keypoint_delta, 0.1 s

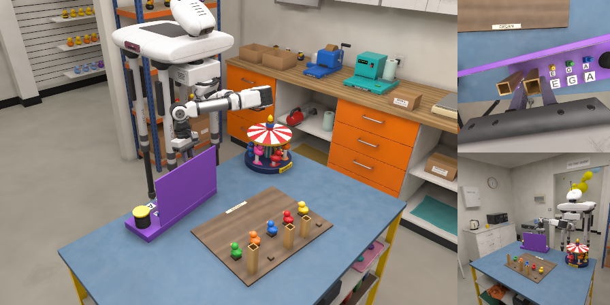R -162 803 1245, 16 98 -13, -63 0 -78, 26. Base. Camera 1846, 0 52 86, 100 0 0

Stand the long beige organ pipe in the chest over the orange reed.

R500518499495500495504500505 B500500500
